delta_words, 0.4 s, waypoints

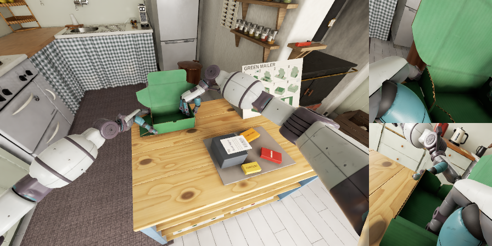R 14 521 593, -16 98 -15, -95 -19 -24, 11, tips 22 22 152, 29 51 150, 6 55 151. L -171 547 548, 81 56 14, 17 -1 -98, 119, tips 40 33 143, 28 -142 148, 8 -131 150. Base. Head -13 45. Camera 572, 0 71 70, 100 0 0

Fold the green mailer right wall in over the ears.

R right 4 down 10 away 3 tipnear 3 tipleft 2 close 11t500518498i500494497m500500500 L right 4 down 4 near 1 tipnear 2t504488504i501504502m497511502
